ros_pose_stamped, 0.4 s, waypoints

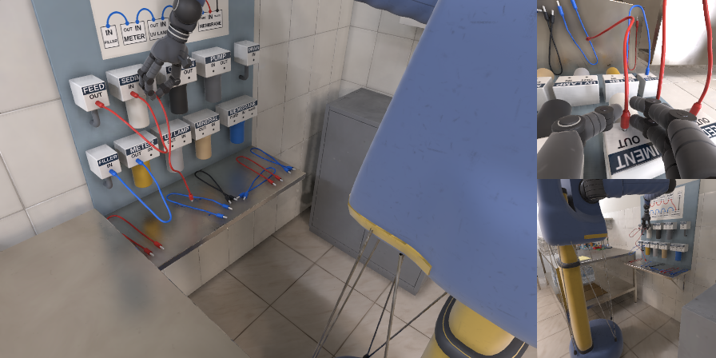R 873 191 1215, 28 35 -89, -10 94 34, 10, tips 0 -18 177, 15 14 178, -15 16 178. Base. Camera -124 678 1644, 58 -58 -57, -69 -73 4
pose: {position: {x: 0.8726, y: 0.1912, z: 1.2154}, orientation: {x: -0.024, y: 0.973, z: 0.176, w: 0.148}}
gripper: {position: 0.0096}
thumb: {thumb_x: 0.0000, thumb_y: -0.0175, thumb_z: 0.1770}
index: {index_x: 0.0152, index_y: 0.0135, index_z: 0.1780}
middle: {middle_x: -0.0152, middle_y: 0.0155, middle_z: 0.1785}
base: {forward: 0.0000, left: 0.0000, turn_left: 0.000}

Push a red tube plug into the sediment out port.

pose: {position: {x: 0.8730, y: 0.1916, z: 1.2150}, orientation: {x: -0.024, y: 0.973, z: 0.177, w: 0.147}}
gripper: {position: 0.0064}
thumb: {thumb_x: 0.0000, thumb_y: -0.0177, thumb_z: 0.1767}
index: {index_x: 0.0152, index_y: 0.0054, index_z: 0.1787}
middle: {middle_x: -0.0152, middle_y: 0.0172, middle_z: 0.1780}
